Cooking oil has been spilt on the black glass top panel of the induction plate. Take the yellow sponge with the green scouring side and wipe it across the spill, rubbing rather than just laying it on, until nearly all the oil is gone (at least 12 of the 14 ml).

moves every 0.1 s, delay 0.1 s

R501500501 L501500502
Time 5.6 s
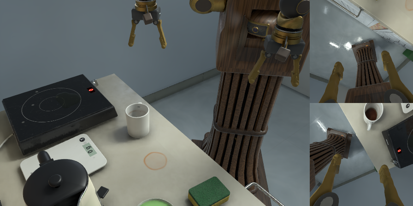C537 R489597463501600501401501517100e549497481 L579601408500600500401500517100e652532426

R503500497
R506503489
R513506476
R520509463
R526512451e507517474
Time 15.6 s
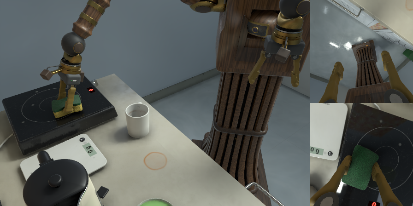C537 R417637430472594480442500582051e479535482 L579601408500600500401500517100e652532426

R483505534
R476502546
R470501555 L500499502
R467500559
R469500557
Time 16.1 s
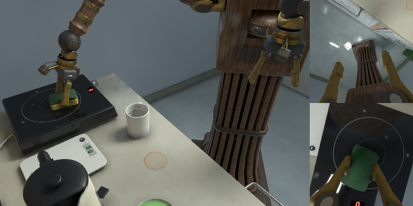C537 R409639445472594480442501582051e474538491 L579601408500600500401500517100e652532426

R474500551
R484500536
R494499521
R508499501
R520500485
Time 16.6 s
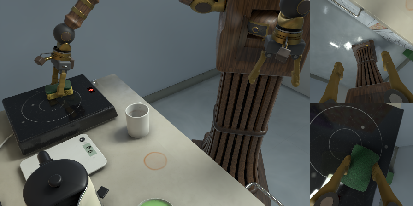C537 R401639459472594479442501582052e469540503 L579601408500600500401500517100e652532426

R531500469
R540500457
R543500452
R543501453
R537501462
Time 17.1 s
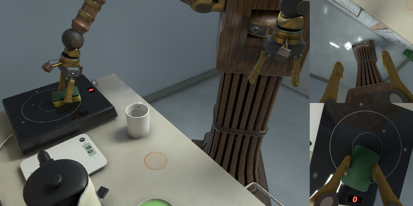C537 R413639445471594480442500582052e474535493 L579601408500600500401500517100e652532426

R528501474
R515500491
R503501508
R490500527
R480500542
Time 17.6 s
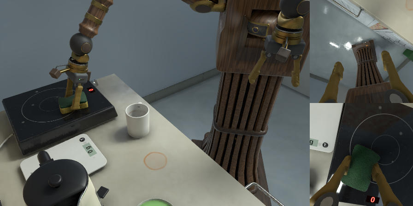C537 R421639438472594480442500582052e479533484 L579601408500600500401500517100e652532426

R471500554
R467500559
R469500556
R474500550
R484500536
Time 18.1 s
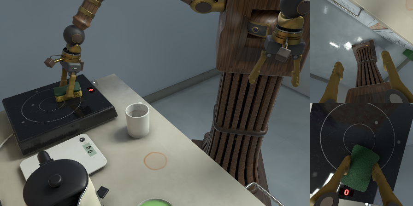C537 R410639457472594480442501581051e473534499 L579601408500600500401500517100e652532426

R494500521
R507500502
R519500485
R531500469
R539500457
